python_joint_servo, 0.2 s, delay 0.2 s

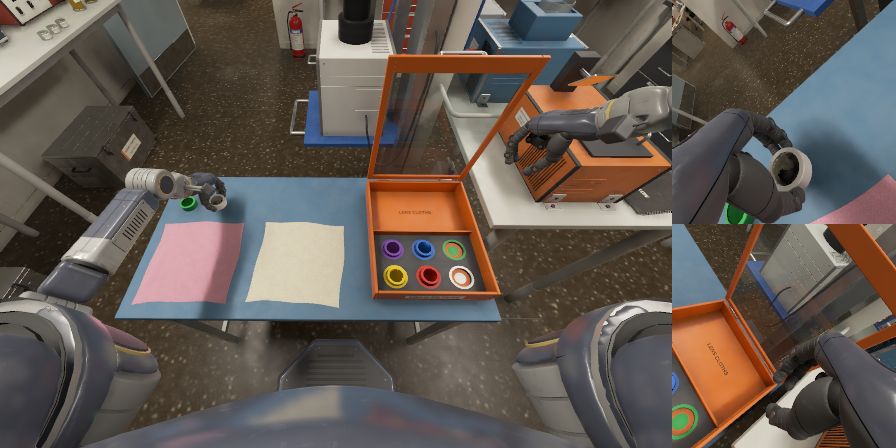R joints 75 72 -54 92 82 -90 -19, 477 -381 302, 0 0 -100, 89 46 0, 22, tips 15 28 124, 23 65 125, 6 65 125, -10 40 66, -21 39 59. L joints 67 56 -84 73 57 -49 -2, 570 375 50, 0 1 -100, -99 12 0, 44, tips 15 -19 124, 24 -77 126, 7 -78 125, -10 -40 58, -21 -40 53. Torso joints 618. Base. Head 0 58. Camera 103 0 665, 53 0 -85, 0 -100 0
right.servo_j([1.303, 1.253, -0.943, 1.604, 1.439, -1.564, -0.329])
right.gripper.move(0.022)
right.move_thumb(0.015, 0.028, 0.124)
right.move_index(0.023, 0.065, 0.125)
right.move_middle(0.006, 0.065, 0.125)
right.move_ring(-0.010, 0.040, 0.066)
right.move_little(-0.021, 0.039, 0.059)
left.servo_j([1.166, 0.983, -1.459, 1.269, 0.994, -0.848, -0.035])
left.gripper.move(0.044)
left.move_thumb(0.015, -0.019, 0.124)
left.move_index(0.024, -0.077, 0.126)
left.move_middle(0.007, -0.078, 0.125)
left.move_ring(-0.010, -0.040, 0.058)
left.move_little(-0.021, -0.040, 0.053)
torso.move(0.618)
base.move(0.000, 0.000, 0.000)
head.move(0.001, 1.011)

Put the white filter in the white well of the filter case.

right.servo_j([1.303, 1.252, -0.944, 1.604, 1.438, -1.563, -0.330])
right.move_thumb(0.015, 0.027, 0.125)
right.move_little(-0.022, 0.039, 0.059)
left.servo_j([1.177, 0.934, -1.531, 1.538, 0.827, -0.942, 0.176])
left.gripper.move(0.029)
left.move_thumb(0.016, -0.032, 0.122)
left.move_index(0.023, -0.071, 0.125)
left.move_middle(0.006, -0.072, 0.124)
left.move_ring(-0.010, -0.041, 0.057)
left.move_little(-0.021, -0.041, 0.052)
